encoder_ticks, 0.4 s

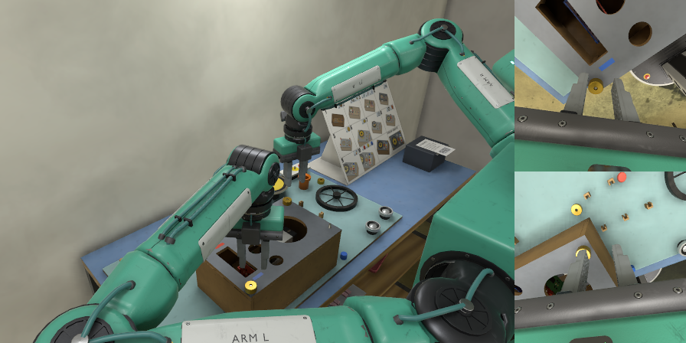R joints 122 19 -118 98 -61 72 84, 557 -40 186, 0 0 -100, -30 -95 0, 31. L joints 100 58 -86 130 103 -97 -156, 420 239 179, -2 2 -100, -76 -65 0, 31. Torso joints 546. Base. Camera 14 618 716, 62 -59 -51, -69 -72 0
3437,2262,708,3166,1355,2863,3009,31,3187,2706,1065,3530,3217,939,268,31,546,0,0,2048

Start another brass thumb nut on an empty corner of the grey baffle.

3465,2382,686,3176,1347,2911,2908,31,3206,2507,1027,3352,3255,919,436,44,546,0,0,2048
